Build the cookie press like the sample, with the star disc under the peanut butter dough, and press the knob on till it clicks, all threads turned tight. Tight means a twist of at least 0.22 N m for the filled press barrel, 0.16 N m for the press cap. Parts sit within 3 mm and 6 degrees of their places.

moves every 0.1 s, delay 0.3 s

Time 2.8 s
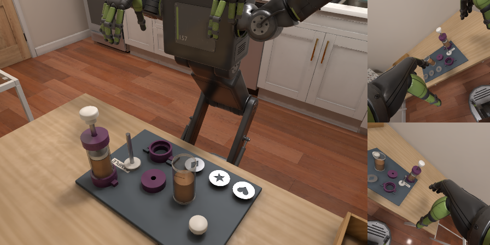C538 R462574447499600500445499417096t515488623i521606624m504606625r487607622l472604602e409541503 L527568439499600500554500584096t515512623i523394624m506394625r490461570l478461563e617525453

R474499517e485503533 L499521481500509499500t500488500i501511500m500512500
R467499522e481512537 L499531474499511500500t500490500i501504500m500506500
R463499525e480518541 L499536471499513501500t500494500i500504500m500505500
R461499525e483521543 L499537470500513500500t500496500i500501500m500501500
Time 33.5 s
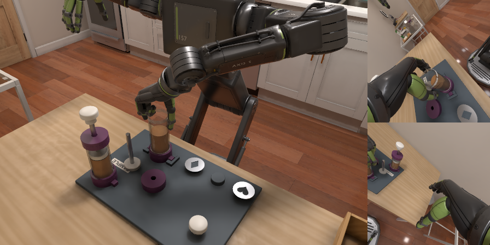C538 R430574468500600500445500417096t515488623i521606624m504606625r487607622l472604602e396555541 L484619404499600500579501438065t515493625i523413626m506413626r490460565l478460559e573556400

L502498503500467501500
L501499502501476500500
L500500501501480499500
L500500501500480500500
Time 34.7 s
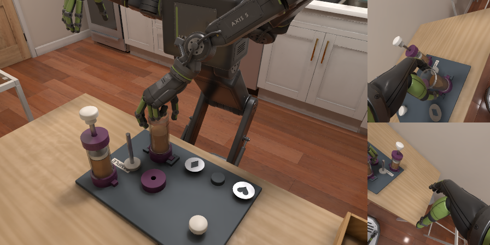C538 R430574468500600500445500417096t515488623i521606624m504606625r487607622l472604602e396555541 L484619404500600500593500537065t515493625i523413626m506413626r490460566l479461559e572530413

L499498500500460500500t499496500i500504500m500505500e482525482
L500498500499473500500t499496500i500505500m500506500e486519487
Lt500496500i500505500m500506500
L502500501500499500500t500496500i500505500m500501499
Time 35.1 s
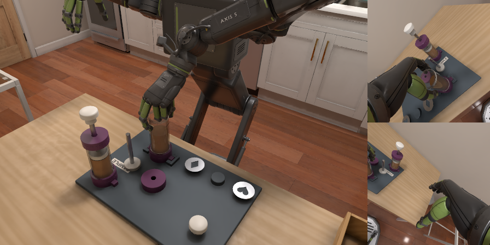C538 R430574468500600500445500417096t515488623i521606624m504606625r487607622l472604602e396555541 L484619404500600500568500573058t516490625i523417626m507418626r490460566l479461559e569535410

Lt500500499i500501500m500502499
L502499501500504500500t501488499i500505499m500507498r500499499l500500499
L502499501500523500500t502477496i499511498m499513497r500500497l500500497
L502499501500542500500t502468493i499515497m499517495l501500497e531502502
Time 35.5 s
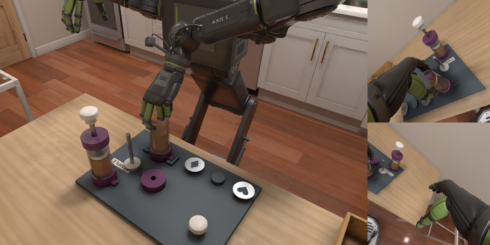C538 R430574468500600500445500417096t515488623i521606624m504606625r487607622l472604602e396555541 L483619404500600499555501583052t515488625i524421626m506420626r490460566l479461559e566540406

L503499501500541501500r500500497e523492507
L503499500500533501500t501468492i499517497m500518495r500500497l501499498
L501498499500529501500r500500497l500500498
L500498499500528501500r500500497l500500498
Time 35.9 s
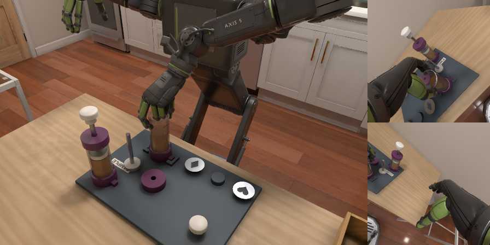C538 R430574468500600500445500417096t515488623i521606624m504606625r487607622l472604602e396555541 L484619404501600499584500554048t516485624i524422625m506422625r490460563l479461557e573541406

L500498499499529501500i498516497r500500497l500500498
L501497498499530501500
L501497499499530501500r500499498l500499498
L500498500499532501500
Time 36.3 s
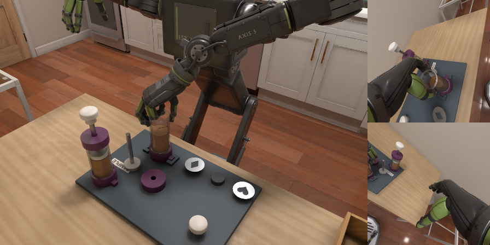C538 R430574468500600500445500417096t515488623i521606624m504606625r487607622l472604602e396555541 L484619404500600500599500512048t515486624i524423625m506423625r490460560l479460554e578542407

L500499499499538500500e485518491
L500498500500539500500t501475495i499512498m500513497e476504495
L500498501500525501500t500492499i499504499m500505499
L500498501500510501500t500501500i500499500m500499500
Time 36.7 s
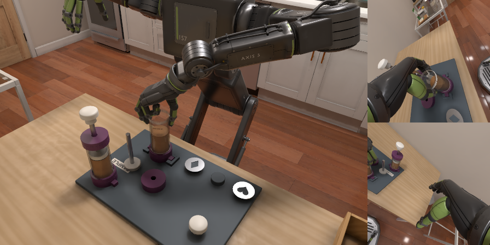C538 R430574468500600500445500417096t515488623i521606624m504606625r487607622l472604602e396555541 L484620404500600500594500465048t515485624i524423625m506423625r491459557l479459552e580555401

Lt500503500i500497500m500497500e497497500
Lt500504500i500495500m500495500
Lt499508500i500490500m500491500r500501504l500500503
Lt499506500i500491500m500492500l500501503
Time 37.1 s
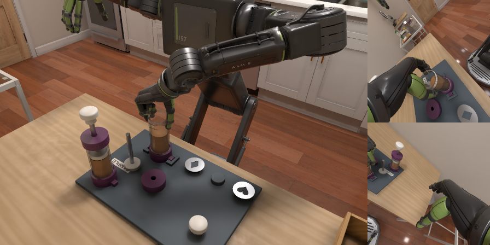C538 R430574468500600500445500417096t515488623i521606624m504606625r487607622l472604602e396555541 L484619404499600500578501437052t516488624i524421625m506421626r491459557l479459552e573557400

Lt500502500i500495500m500496500
Li500501500r499499504l501502503
Lt500499500m500501500l501502503
Li500502500r500499503
